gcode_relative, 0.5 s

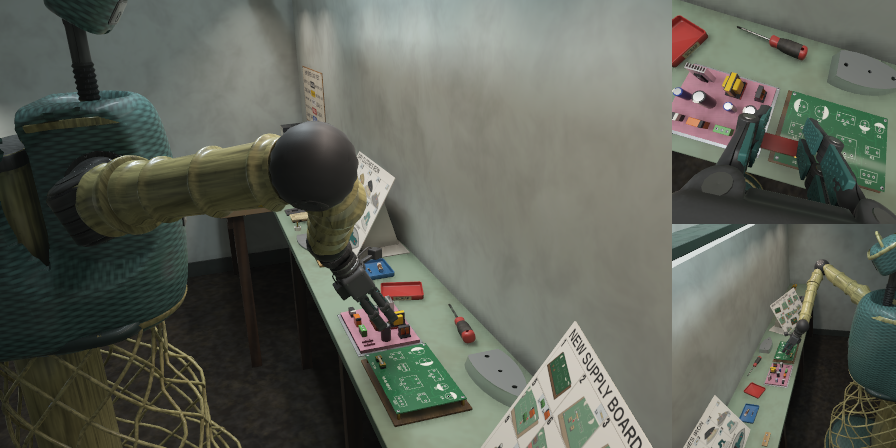R 613 -155 126, 49 10 -86, 8 -99 -7, 44. Camera 343 -1323 778, 14 93 -34, 98 -18 -7

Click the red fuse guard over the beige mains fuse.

G91 G1 X-2.6 Y-48.5 Z-46.1 A0.3 B1.0 C-1.0 S33.4
